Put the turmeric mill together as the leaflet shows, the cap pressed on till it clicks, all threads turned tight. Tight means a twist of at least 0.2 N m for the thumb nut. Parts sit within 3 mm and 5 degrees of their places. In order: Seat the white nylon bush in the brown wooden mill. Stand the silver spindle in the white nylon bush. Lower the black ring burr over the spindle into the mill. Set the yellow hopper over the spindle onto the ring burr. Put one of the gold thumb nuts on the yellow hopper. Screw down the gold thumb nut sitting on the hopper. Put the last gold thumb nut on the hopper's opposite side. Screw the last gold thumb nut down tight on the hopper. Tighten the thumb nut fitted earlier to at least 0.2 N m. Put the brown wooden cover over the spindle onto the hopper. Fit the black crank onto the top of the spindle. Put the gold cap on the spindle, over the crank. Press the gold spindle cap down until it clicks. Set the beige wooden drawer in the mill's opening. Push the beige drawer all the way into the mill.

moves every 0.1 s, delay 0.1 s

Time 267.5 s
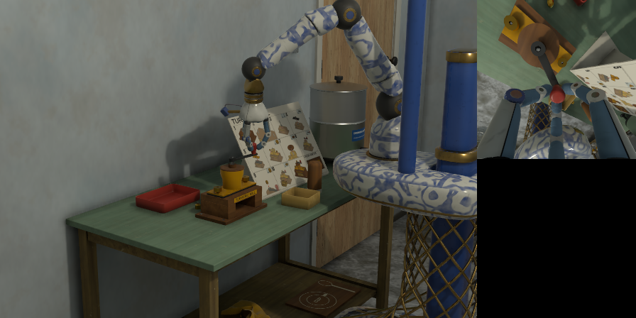C515 R510633784499599513549489587018t500484645i516509646m486508646e580530787

R501508501498500505500t502521488
R500506500t502520488
R500504500500500500500t502520488
Rt502520489
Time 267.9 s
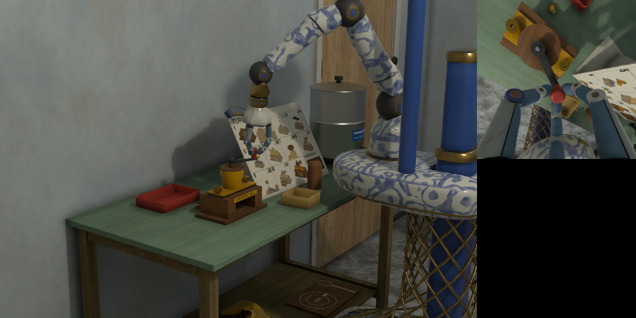C515 R511637784492599509549495587018t500484645i516509646m486508646e581528788

R500500500500500499500t502520489
R500500500t502520489
Rt502520489m528488480
Rt502520489
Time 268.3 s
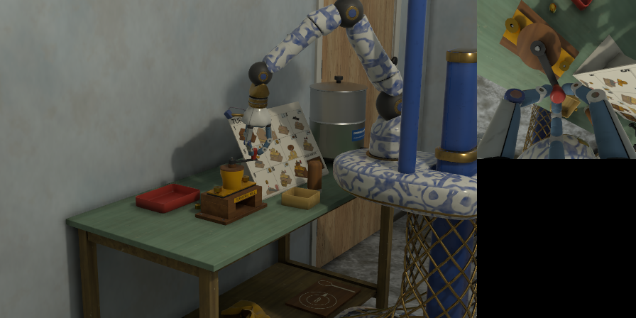C515 R511637784493599509549495587018t500484645i516509646m486508646e581529788

Rt502520489
Rt502519489
Rt502519489
Rt502519489
R499500502501497500500t502519489
R498500504501493500500t502519489
R497500506500489499500t502519490i467481473
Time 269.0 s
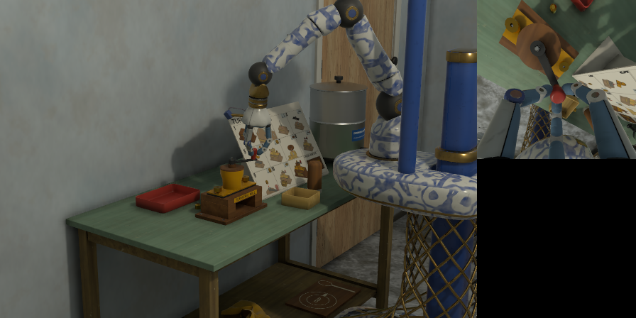C515 R510637785493599510546495588018t500485645i516509646m486509646e581529788

R496500508500486499500t502519490
R495500509500484500500t502519490
R495500509500484500500t502519490
R494500508500484500500t502519490
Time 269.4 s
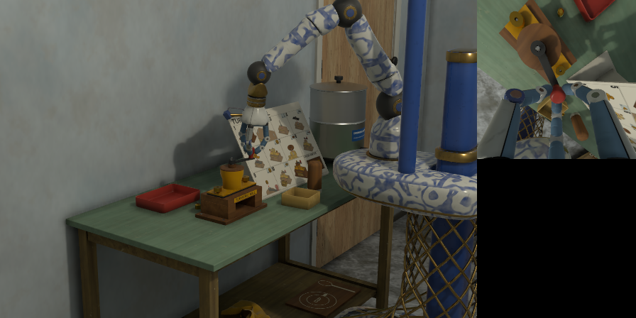C515 R508637788491599508526495596018t500484645i515510646m486509646e580529791

R493500508500484500500t502519490
R493500507500485500500t502519490
R494500506501486500500t502519490
R494500504501488500500t502519490
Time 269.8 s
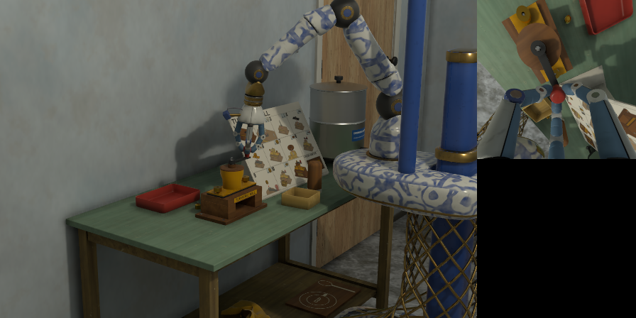C515 R505637791489599505503495600018t500484645i515510646m486509646e579529794

R495500504500490500500t502519490
R497500503500493500500t502519490
R498500501t502519490
R500500500500501500500t502519490
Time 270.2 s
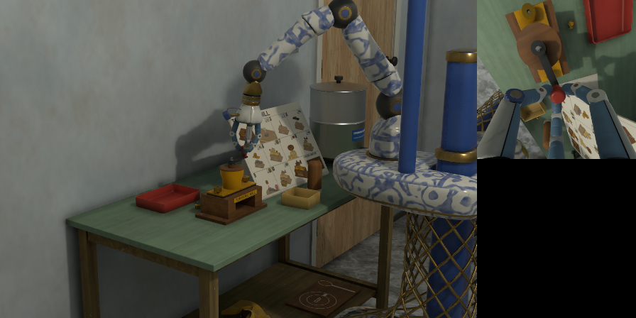C515 R503637792489599504490495599018t500484645i515510646m486508646e578530796

R502500499500504499500t502519490
R504500498500506499500t502519490
R503500497501506500500t502519490
R502500498501504500500t502519490m529489480
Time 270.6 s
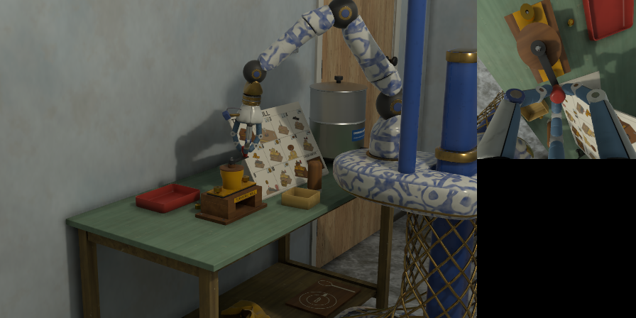C515 R504637792489599504496495600018t500484645i515510646m486508646e578530796

Rt502519490
Rt502519490
R500500501500500500500t502518490
Rt502518490
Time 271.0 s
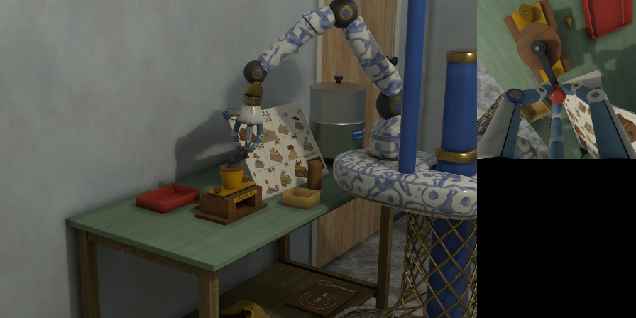C515 R505637791489599505498495600018t500484645i515510646m486509646e578530795

Rt502518490
Rt502518490
Rt502518490
Rt502518490
R500500501499499501500t502518490
R499499502498497501500t502518490
R497499502498494502500t502518490
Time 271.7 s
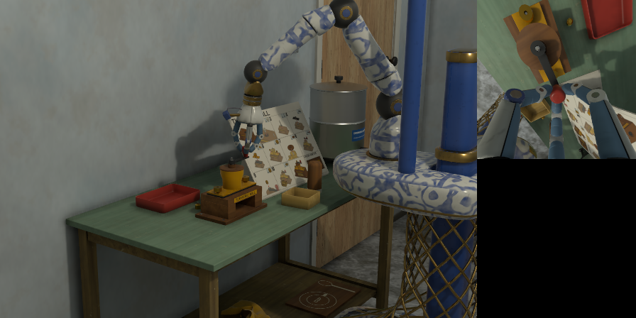C515 R505637792489599504497496600018t500484645i516509646m486509646e579529795

R496499503498492502500t502518490
R496499503498492501500t502518491
R496499503499492500500t502518491
Rt502519491
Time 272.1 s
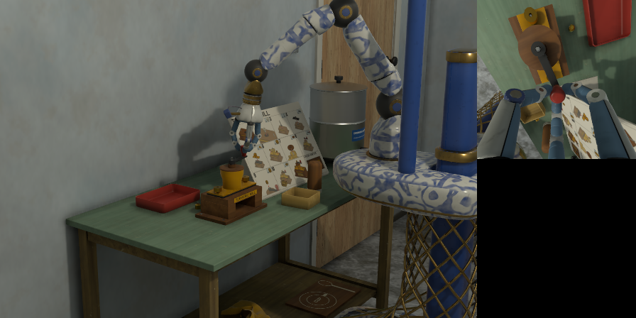C515 R503637793486599500487499599018t500484645i516509646m486509646e579529798

R499499501t502519490
Rt502519490
Rt502519490
R502500499500503500500t502519490m528489481
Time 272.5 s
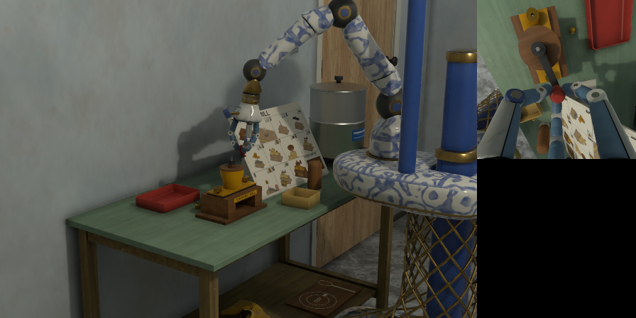C515 R502637793487599499483499599018t500484646i516509646m486509646e578530799

R504500498500507500500t502519490
R505499497500509501500t502519490
R505499496500509500500t502519490
R504500497500506500500t502519490
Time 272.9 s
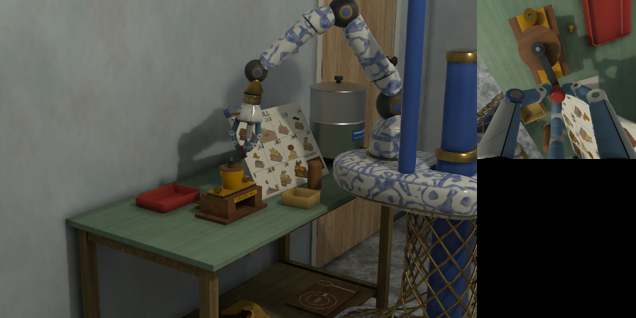C515 R503637792486599500492499600018t500484646i516509646m486509646e579529798

R502500499500504500500t502519490
R501500499501502499500t502519490
Rt502519490
R500501500502500499500t502519490
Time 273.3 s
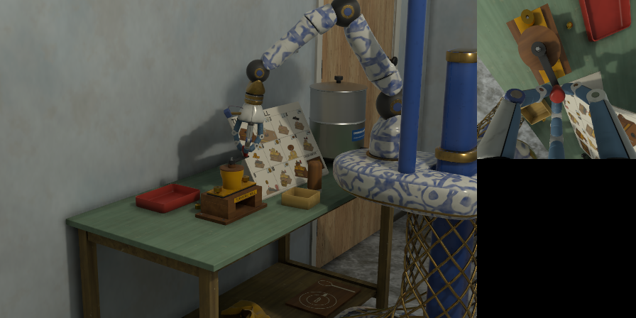C515 R505637792487599502499498600018t500484646i516509646m486509646e580529796

R500501500502500498500t502519490
R500501500t502519490
Rt502519490
Rt502519490
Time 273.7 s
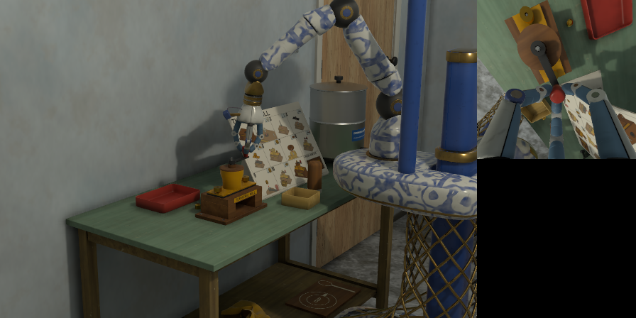C515 R505637792489599503499496600018t500484646i516509646m486509646e579529796

Rt502519490
Rt502519490
Rt502519490
Rt502519490
Rt502519490
Rt502516491i471483478m524489484
Rt501507497i486492493m511496495
Rt500499500i500500501m500501500
Rt500499500i501500500m499501500
Rt500498500i501500499
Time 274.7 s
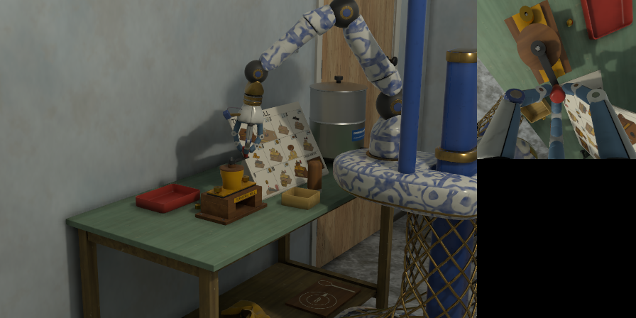C515 R505637792489599503499496600020t500483646i517510647m485509647e579529796

Rt500498500i501500499m499501499
Rt500496500i503502499m496502499
Rt500491501i508504500m491505500
Ri507504500
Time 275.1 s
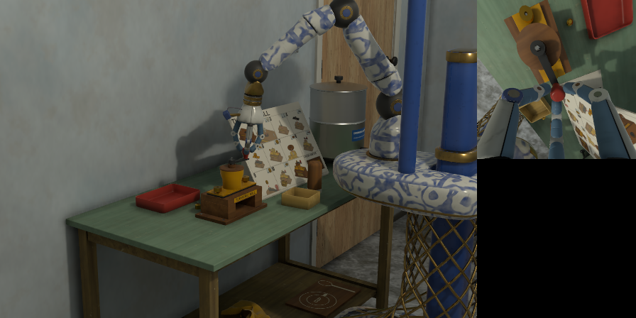C515 R505637792489599504499496600026t500480646i519511647m482511646e579529795

Rt500494500
hold
hold
hold
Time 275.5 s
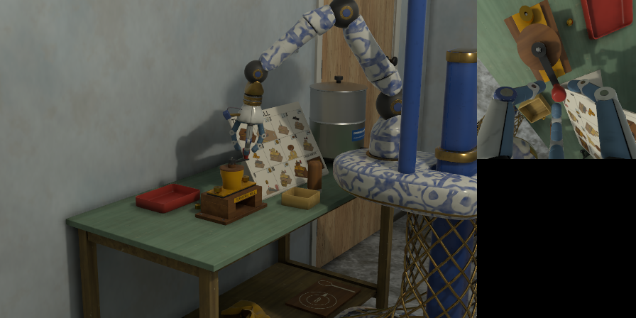C515 R505637792489599504499496600042t500471646i526515647m475515646e579529795

hold
R500491500
R499482500
R495477500500500501500
R488478501500501502500t500502500i498499500m502499500
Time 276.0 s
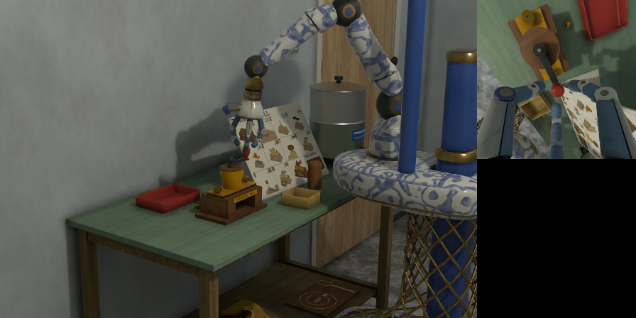C515 R504632792488599504499496600043t500471646i526515647m475515646e580528796

R474484501499503505500t500504500i496498500m504498500
R462493501498504507500i496498500
R456508501497505509500t500504500i496497500m504498500
R456521500497506510500t500502500i497498499m503498499
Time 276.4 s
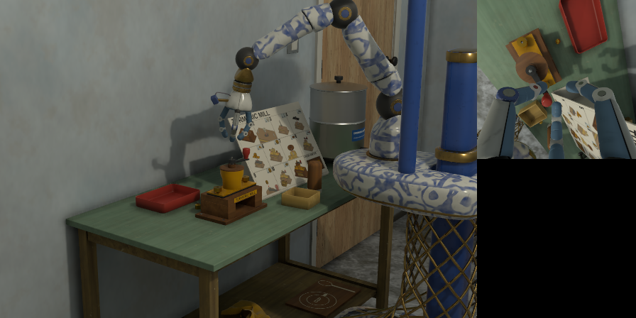C515 R491627792481598502503498600035t500475646i522513647m478513646e578530796

R460531498497507507500t500510496i486492494m513492494
R464538496498507504500t500501500i498499500m501499500
R469543494499507500500t500509497i488493495m511493495
R474546492500508496500t500496502i506503503m495503503
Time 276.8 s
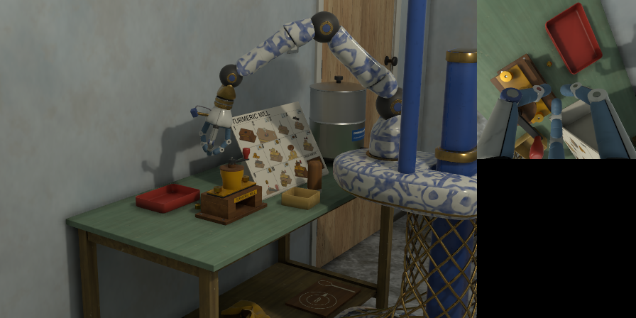C515 R474641791474597501514503599020t500481645i515508644m485509644e564541795

R480549491502508492500t500496502
R485550489503506489500
R491545491503505491500i503502501
R496539494502504494500
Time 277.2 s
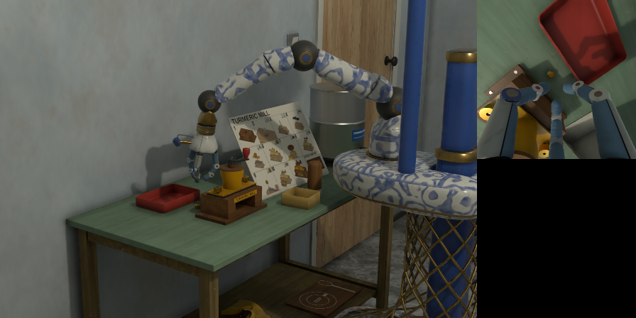C515 R466662787488599506524497597028t500478646i519511646m481511646e548562789

R499527497501502497500
R499517499
R500507500
R500502500
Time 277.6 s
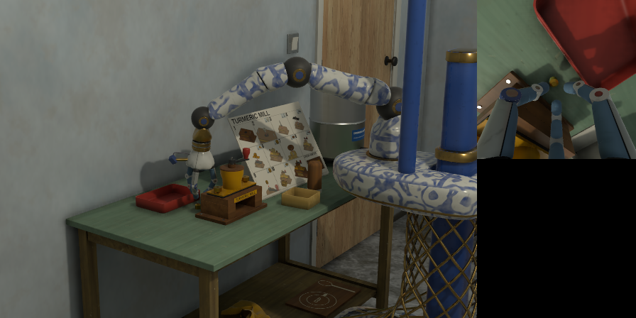C515 R465673786493599508527494596029t500478647i519511647m481511646e543575787

hold
hold
hold
R501504500
R501511499
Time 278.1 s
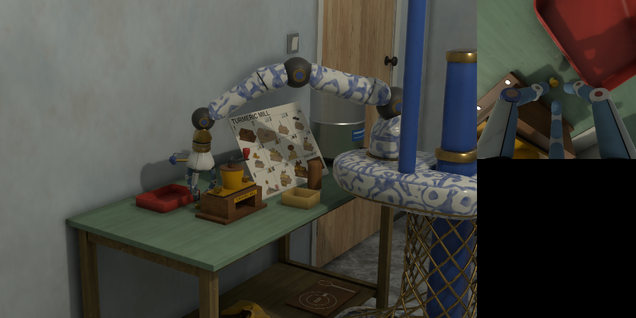C515 R465673786492599508527495596029t500478647i519511647m481511646e543575787

R501518499501500500500
R501520499
R500516499
R500510500
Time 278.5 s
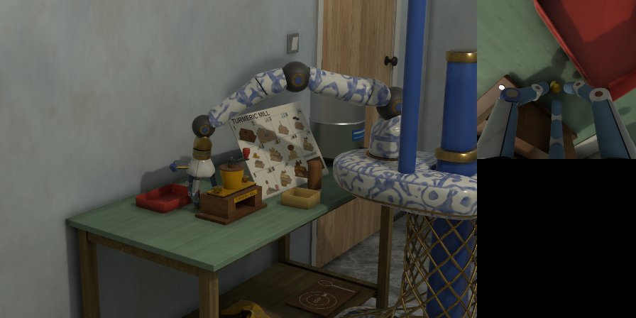C515 R466680786493599509527494596029t500478647i519511647m481511646e542579786

hold
hold
hold
Rt500502500i498499500m502499500
Rt500505500i496498500m504498500
